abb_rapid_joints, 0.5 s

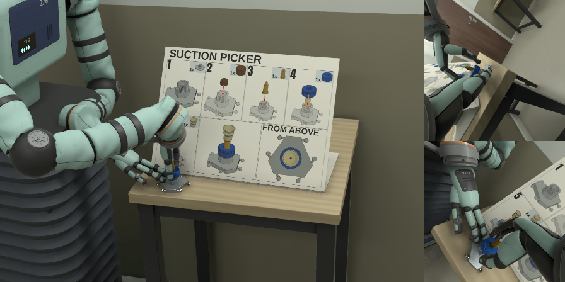R joints 54 31 -59 90 105 -77 -31, 407 -5 41, 0 -1 -100, -31 95 -1, 39, tips 13 14 105, 20 66 106, 5 66 105. L joints 14 6 -66 108 6 -123 102, 305 6 -15, 11 24 -97, -99 -2 -11, 25, tips 47 -87 63, 22 -121 81, 3 -128 86. Torso joints 247. Base. Camera 1040 -1273 827, -34 82 -45, 93 36 -5
T_ROB_R: MoveAbsJ [54.3,31.0,-58.8,90.2,105.4,-76.9,-30.7], vmax, fine, tool0;
T_ROB_R: g_MoveTo 39.3;
T_ROB_R: Set_thumb [13.4,13.9,104.7];
T_ROB_R: Set_index [20.3,66.0,105.6];
T_ROB_R: Set_middle [4.8,65.7,105.3];
T_ROB_L: MoveAbsJ [14.4,6.5,-65.8,107.7,5.9,-123.0,102.0], vmax, fine, tool0;
T_ROB_L: g_MoveTo 25.0;
T_ROB_L: Set_thumb [46.6,-86.9,62.7];
T_ROB_L: Set_index [22.5,-120.7,81.0];
T_ROB_L: Set_middle [3.3,-128.4,85.9];
Set_torso [247.3];
Set_base [0.0,0.0,0.0];

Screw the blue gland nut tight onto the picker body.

T_ROB_R: MoveAbsJ [41.6,31.4,-55.2,109.8,56.0,-75.2,40.2], vmax, fine, tool0;
T_ROB_R: g_MoveTo 27.9;
T_ROB_R: Set_thumb [12.8,20.1,104.8];
T_ROB_R: Set_index [20.3,58.2,105.6];
T_ROB_R: Set_middle [5.2,61.5,105.4];
T_ROB_L: MoveAbsJ [14.1,5.3,-62.6,105.3,11.2,-123.1,99.1], vmax, fine, tool0;
T_ROB_L: g_MoveTo 10.3;
T_ROB_L: Set_index [26.5,-92.7,101.0];
T_ROB_L: Set_middle [7.3,-113.4,99.9];
